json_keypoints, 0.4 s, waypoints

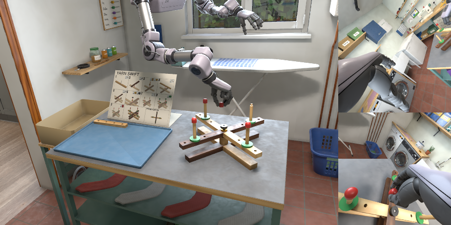R 530 -290 198, 0 0 -100, 66 75 0, 14, tips 15 33 124, 22 62 125, 5 62 125, -12 43 56, -28 40 51. L 418 317 436, 42 2 -91, -80 47 -36, 96, tips 15 12 123, 26 -105 124, 5 -106 125, -16 -106 122, -40 -102 103. Base. Camera 1068 -1347 691, -57 71 -41, 80 60 -7
{"right": {"points": [529.6, -289.8, 318.3, 518.5, -302.7, 198.3, 540.9, -277.0, 198.3], "thumb": [15.3, 32.8, 124.1], "index": [21.8, 61.7, 125.2], "middle": [5.0, 62.2, 124.7], "ring": [-11.8, 42.8, 55.8], "little": [-27.7, 40.0, 50.7]}, "left": {"points": [367.6, 314.7, 544.7, 371.8, 344.9, 414.9, 465.0, 290.0, 457.0], "thumb": [15.0, 12.0, 123.1], "index": [25.9, -105.4, 124.4], "middle": [5.0, -106.2, 125.3], "ring": [-16.1, -106.3, 121.7], "little": [-39.7, -102.0, 103.2]}, "base": [0.0, 0.0, 0.000]}

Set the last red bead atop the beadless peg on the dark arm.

{"right": {"points": [605.8, -230.7, 346.2, 597.8, -236.7, 226.2, 614.4, -225.0, 226.2], "thumb": [16.3, 45.3, 120.4], "index": [20.8, 55.7, 123.5], "middle": [5.0, 55.8, 122.1], "ring": [-11.7, 42.8, 55.7], "little": [-27.5, 40.1, 50.7]}, "left": {"points": [367.9, 314.9, 544.8, 372.1, 345.0, 415.0, 465.2, 290.1, 457.1]}, "base": [0.5, 0.1, 0.000]}
